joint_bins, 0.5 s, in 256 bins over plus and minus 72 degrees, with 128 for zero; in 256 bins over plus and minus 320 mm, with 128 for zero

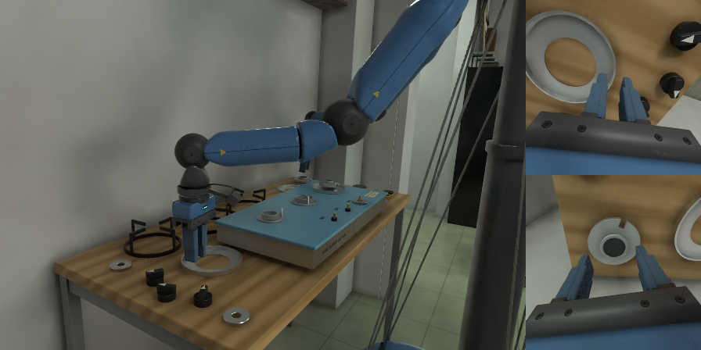R joints 33 32 54 5 -79 -37, 560 -506 66, 14 1 -99, -6 100 0, 62. L joints 27 29 56 0 -85 -29, 545 450 52, 0 0 -100, 3 100 0, 21. Torso joints 775. Base. Camera 143 1095 394, 35 -91 -22, -93 -36 2

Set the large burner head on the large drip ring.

128 128 128 128 128 128 167 128 129 124 128 131 128 57 128 128 128 128
